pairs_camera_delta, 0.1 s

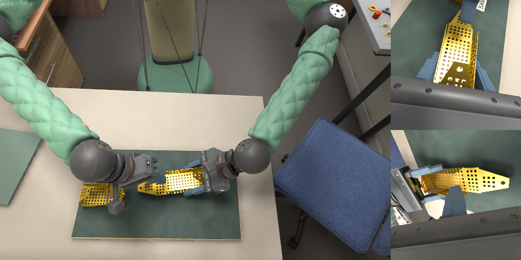R -93 134 659, 57 34 75, -82 37 45, 0. L -23 146 699, -78 39 49, -14 -87 48, 58. Camera 723, 3 -48 -88

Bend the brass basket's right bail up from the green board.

R: position x=-45 y=+6 z=-3 rotation rx=-0.8 ry=-7.6 rz=+4.1 | L: position x=+0 y=+1 z=+1 rotation rx=+0.1 ry=+0.0 rz=+0.0 grip=-2
